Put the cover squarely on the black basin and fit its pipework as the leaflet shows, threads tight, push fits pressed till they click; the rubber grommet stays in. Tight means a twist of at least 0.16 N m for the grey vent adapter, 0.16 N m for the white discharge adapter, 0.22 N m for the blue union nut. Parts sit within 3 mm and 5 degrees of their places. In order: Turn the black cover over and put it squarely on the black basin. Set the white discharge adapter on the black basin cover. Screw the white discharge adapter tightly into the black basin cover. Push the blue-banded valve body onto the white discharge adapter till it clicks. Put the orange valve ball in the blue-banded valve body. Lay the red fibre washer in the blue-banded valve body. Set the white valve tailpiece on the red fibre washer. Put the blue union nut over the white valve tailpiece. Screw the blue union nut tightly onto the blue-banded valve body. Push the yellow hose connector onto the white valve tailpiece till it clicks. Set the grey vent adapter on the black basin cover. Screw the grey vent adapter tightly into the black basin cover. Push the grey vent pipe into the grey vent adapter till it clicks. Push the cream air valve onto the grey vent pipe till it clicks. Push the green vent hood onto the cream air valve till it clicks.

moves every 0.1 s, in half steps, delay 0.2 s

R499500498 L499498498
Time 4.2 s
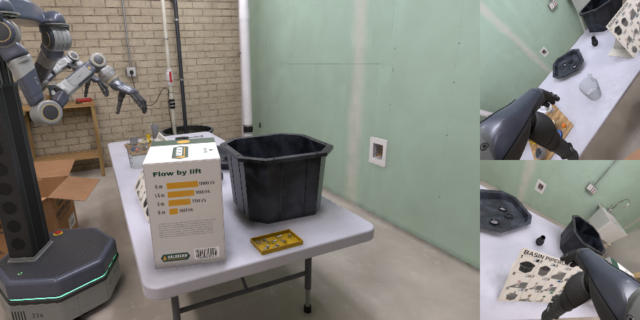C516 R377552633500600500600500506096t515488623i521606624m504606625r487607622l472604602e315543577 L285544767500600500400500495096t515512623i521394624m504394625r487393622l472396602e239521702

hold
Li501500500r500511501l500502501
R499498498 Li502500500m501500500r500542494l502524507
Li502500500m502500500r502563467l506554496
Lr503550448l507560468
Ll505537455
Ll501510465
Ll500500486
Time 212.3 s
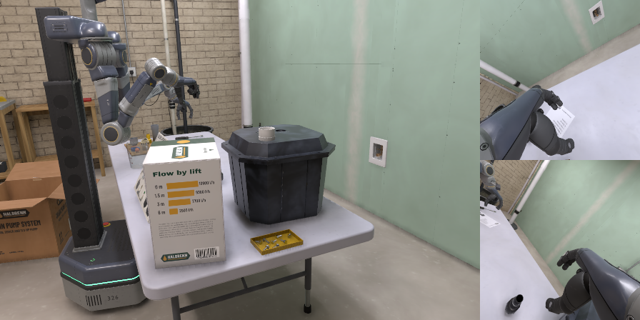C516 R441542637523591535550458576067t515506625i524588625m507587625r490540566l479539559e373567589 L399588814500600500424500435068t515495624i523411625m506412625r490460566l479462559e340560736

B483528537
B488520526
B493512515
hold
hold
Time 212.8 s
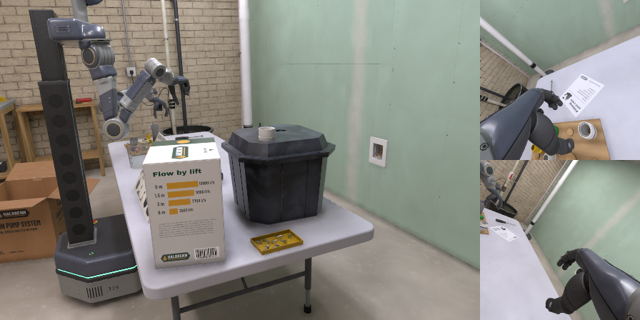C516 R428542667518591538538458582067t515506625i524588625m507587625r490540566l479539559e367567612 L360588835500600500434500425068t515495624i523411625m506412625r490460566l479462559e309560750

hold
hold
hold
hold
hold
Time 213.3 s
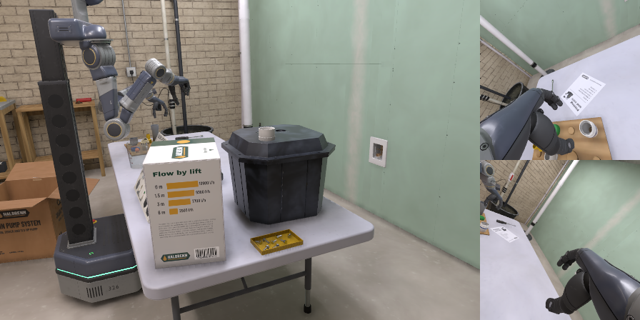C516 R428543667518591538538458582067t515506625i524588625m507587625r490540566l479539559e366567613 L360588835500600500434500425068t515495624i523411625m506412625r490460566l479462559e308560751

hold
L502520499
L504546502
L505566504
L505576504
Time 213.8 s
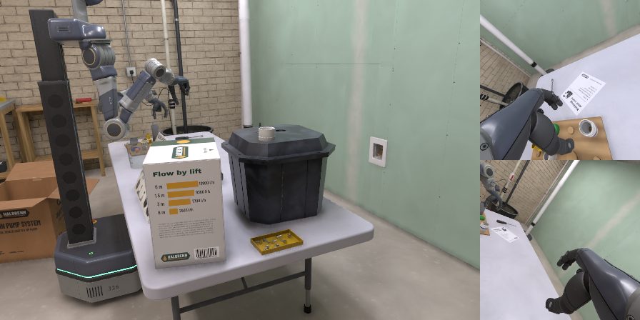C516 R428543667518591538538458582067t515506625i524588625m507587625r490540566l479539559e366567613 L360592835500600500434500425068t515495624i523411625m506412625r490460566l479462559e308560751

L504578502
L503572501
L502566499
L499558498
L499542498
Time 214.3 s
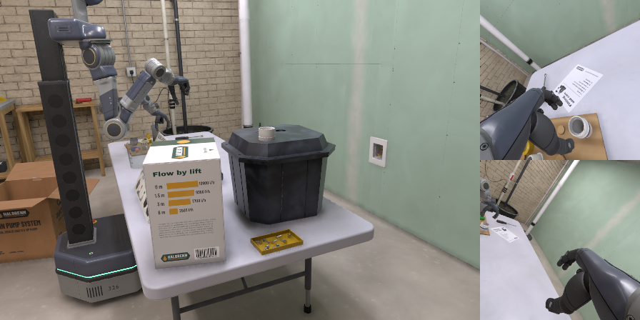C516 R428543667518591538538458582067t515506625i524588625m507587625r490540566l479539559e366567613 L361612836500600500434500425068t515495624i523411625m506412625r490460566l479462559e310562748

L499524498
L499510498
hold
hold
hold
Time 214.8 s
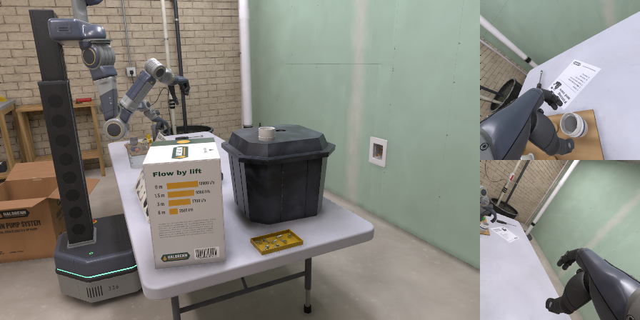C516 R428543667518591538538458582067t515506625i524588625m507587625r490540566l479539559e366567613 L361621836500600500434500425068t515495624i523411625m506412625r490460566l479462559e311562748

hold
L499510498
L501524497
L501534497
L499536498t500494500i501505500m500504500
L499528498t500486500i501512500m500512500
L500518500i500512500m500512500
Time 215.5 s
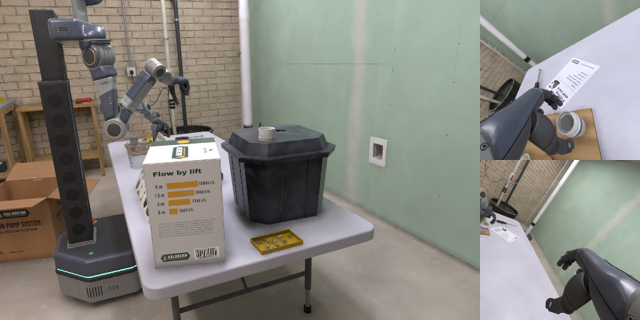C516 R428543667518591538538458582067t515506625i524588625m507587625r490540566l479539559e366567613 L362626836500600500434500425068t515495624i523411625m506412625r490460566l479462559e312562748

L500508500t500489500i500512500m500512500
Lt500495500i500512500m500512500
Li500502500m500502500r500500499l500499500
Lt502480496i498506498m500506497r500500497l500499498
Lt503466491i498511497m499511495
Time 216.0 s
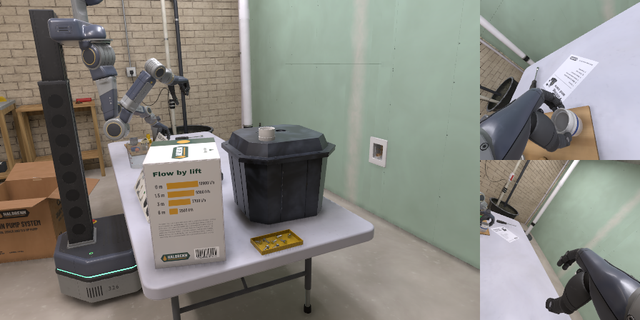C516 R428543667518591538538458582067t515506625i524588625m507587625r490540566l479539559e366567613 L362631836500600500434500425044t515484624i524426626m506425626r490460566l479462559e312561749

Lt503465489i498515496m499514494r500500497l501500497
Lt503464489i498519496m499518495r500500497l501499498
Lt503465489r500500497l501499498
Lr500500497l500500498
Lr500500497l500500498
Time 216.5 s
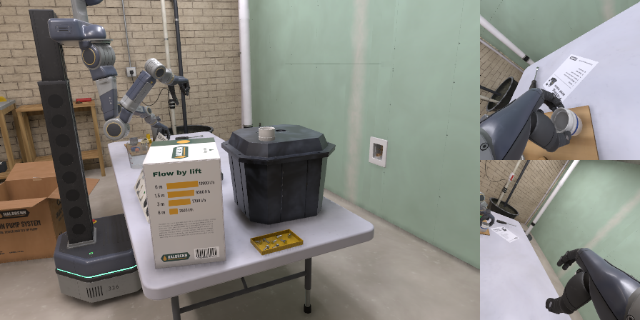C516 R428543667518591538538458582067t515506625i524588625m507587625r490540566l479539559e366567613 L362631836500600500434500425041t515481624i524425625m506425625r490460562l479460556e312561749

L499494498
L499474498r500499497l500499498e490500499
L499446498500504500500
L502416496500508500500
L506398491500510500500r500499499l500499499
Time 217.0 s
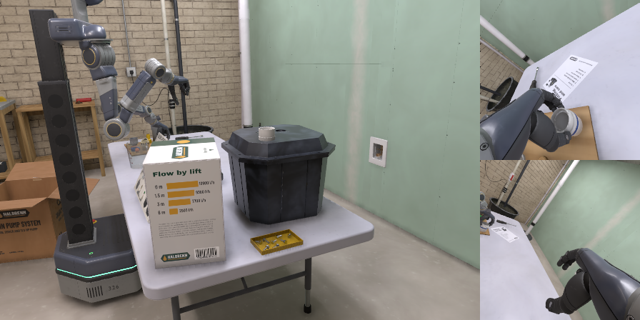C516 R428543667518591538538458582067t515506625i524588625m507587625r490540566l479539559e366567613 L362629836500600500434500425041t515481624i523425625m505426625r490459559l479460553e311561749

L515392483500512500500
L526396474500514500500
L537404462500516500500r500499499
L547412451499518498500
L556424443499518498500e504496510
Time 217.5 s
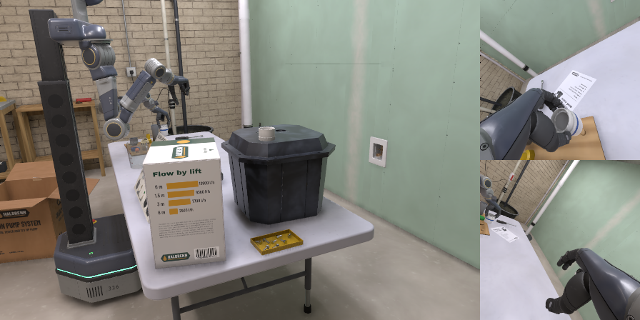C516 R428543667518591538538458582067t515506625i524588625m507587625r490540566l479539559e366567613 L365603833500600500427500432041t515481624i523425625m505426625r490458557l478458551e310561748

L564436436500520500500e505496511
L568448431500520500500
L570454427500520500500
L572456426498520501500
L570456427497520499500
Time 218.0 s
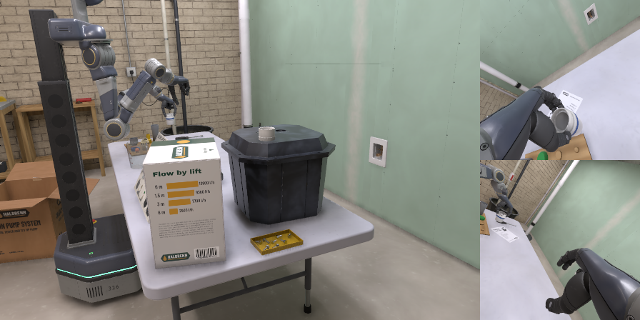C516 R428543667518591538538458582067t515506625i524588625m507587625r490540566l479539559e366567613 L381584817500600501416500446041t515481624i523425625m505426625r490457556l478458551e311561750

L570456427499520498500
L570456427500520500500
L570456427500518500500e531480530
L571458429499518498500e536476531
L570458427499518498500e544476529
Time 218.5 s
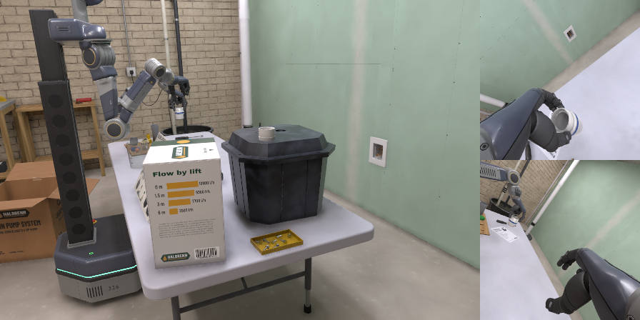C516 R428543667518591538538458582067t515506625i524588625m507587625r490540566l479539559e366567613 L401572797499600500407500463041t515481624i523425625m505426625r490457556l478458551e319559755

L570456427500518500500e552472529
L570456427500518500500
L570456427499518498500
L571456429499518498500t502465489m501517494
L571456429500518500500
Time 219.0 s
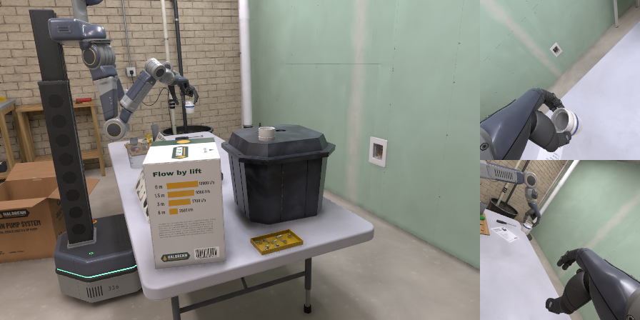C516 R428543667518591538538458582067t515506625i524588625m507587625r490540566l479539559e366567613 L421561777499600500402499479041t515481624i523425625m505426625r490457556l478458551e332551763

L570456427502516499500
L570456427501516497500
L568458428499516498500e569452496
L566458432499516498500
L554464444499514498500
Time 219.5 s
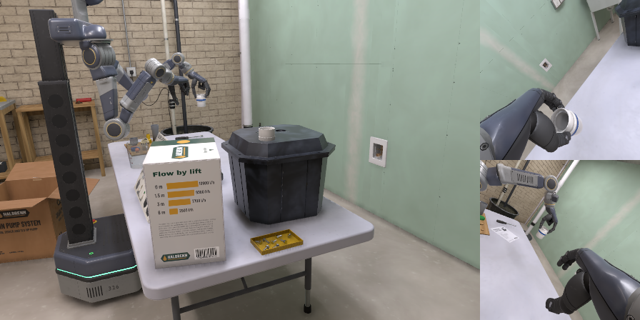C516 R428543667518591538538458582067t515506625i524588625m507587625r490540566l479539559e366567613 L442549757500600500400500496041t514482624i524425625m507425625r490457556l478458551e351540765

L540472455499510498500
L520484475502506499500
hold
hold
hold
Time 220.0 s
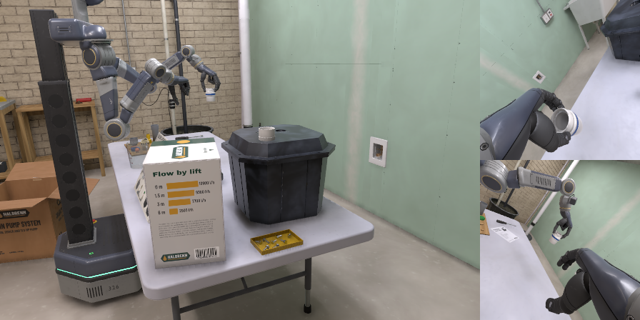C516 R428543667518591538538458582067t515506625i524588625m507587625r490540566l479539559e366568613 L455541743500600500400500507041t514482624i524425625m507425625r490457556l478458551e365530762

Lt504464489
hold
hold
L497500502
hold
L497498499
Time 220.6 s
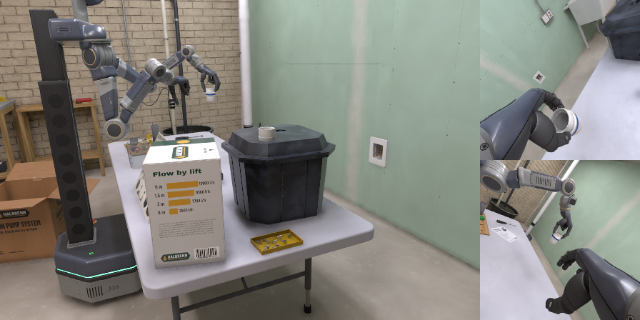C516 R428543667518591538538458582067t515506625i524588625m507587625r490540566l479539559e366568613 L455541743500600500400500508041t514482624i524425625m507425625r490457556l478458551e365530762

Lt505464489
hold
B501498497
B505491489
B509482477
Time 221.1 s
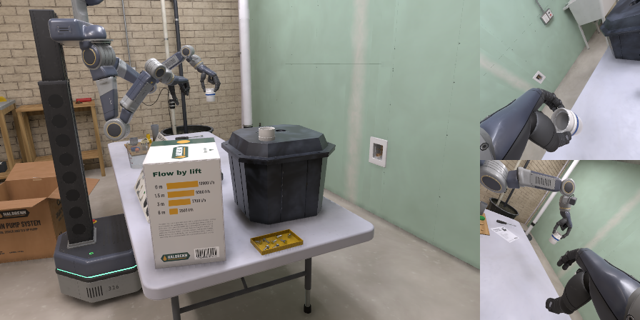C516 R428543667518591538538458582067t515506625i524588625m507587625r490540566l479539559e366568613 L455541744500600500400500508041t515482624i524425625m507426625r490457556l478458551e364530762

B514473465
B518464454
B521456445
B524450437
B526446431
